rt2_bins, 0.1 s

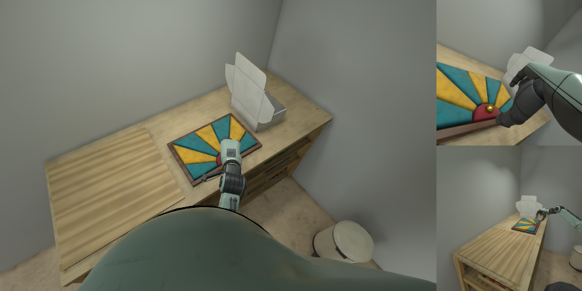R 545 -180 155, 45 -15 -88, 83 -28 48, 56, tips 19 5 149, 19 107 150, 8 53 89, -13 49 80. Base. Camera 100 -19 872, 56 -15 -82, -27 -96 0

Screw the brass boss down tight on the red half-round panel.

1 128 128 128 128 128 128 131 128 128 128 128 128 128 128 128 128 128 128 128 128 128 128
